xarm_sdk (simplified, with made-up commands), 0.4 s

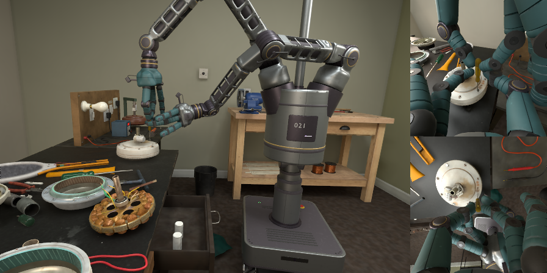R 308 -799 336, -1 -1 -100, -100 -8 1, 10, tips 0 -22 231, 37 125 232, 0 16 233, -37 126 232. L 303 -794 296, 50 -84 -22, -86 -51 -1, 23, tips 0 27 232, 37 -159 211, 0 -24 234, -37 -164 207. Camera 1490 -344 496, -97 -13 -21, -14 99 4
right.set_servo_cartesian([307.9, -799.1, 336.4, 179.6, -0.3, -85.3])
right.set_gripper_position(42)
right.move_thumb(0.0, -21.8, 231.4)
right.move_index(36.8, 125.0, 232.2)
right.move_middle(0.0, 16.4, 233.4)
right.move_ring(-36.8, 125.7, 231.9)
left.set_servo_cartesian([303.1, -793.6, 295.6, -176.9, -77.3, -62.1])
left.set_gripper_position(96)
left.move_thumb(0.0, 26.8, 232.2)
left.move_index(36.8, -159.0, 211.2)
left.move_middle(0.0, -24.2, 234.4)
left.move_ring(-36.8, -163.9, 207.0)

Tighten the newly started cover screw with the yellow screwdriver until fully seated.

right.set_servo_cartesian([307.4, -800.0, 335.2, 179.7, -0.3, -85.4])
right.set_gripper_position(0)
right.move_thumb(0.0, -11.3, 227.5)
right.move_index(36.9, 124.6, 232.4)
right.move_middle(0.0, 2.2, 227.0)
right.move_ring(-36.9, 124.6, 232.4)
left.set_servo_cartesian([302.9, -793.7, 295.6, -177.1, -77.2, -61.8])
left.set_gripper_position(55)
left.move_thumb(0.0, 20.8, 232.2)
left.move_index(36.9, -164.6, 205.6)
left.move_middle(0.0, -19.2, 234.4)
left.move_ring(-36.9, -164.3, 205.9)
